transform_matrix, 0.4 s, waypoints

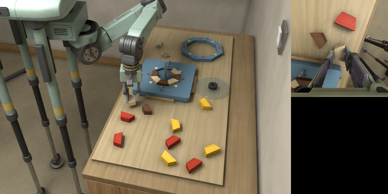R 452 -168 919, 0 0 -100, -100 -7 0, 29. Base. Camera 616 -1156 1771, -8 76 -65, 99 11 0
matrix: 0.067 -0.998 0.002 0.452 -0.998 -0.067 -0.004 -0.168 0.004 -0.002 -1.000 0.919; gripper: 0.029
base: 0.000 0.000 0.000

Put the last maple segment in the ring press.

matrix: -0.303 -0.953 0.002 0.490 -0.953 0.303 0.004 -0.087 -0.004 -0.001 -1.000 0.961; gripper: 0.021
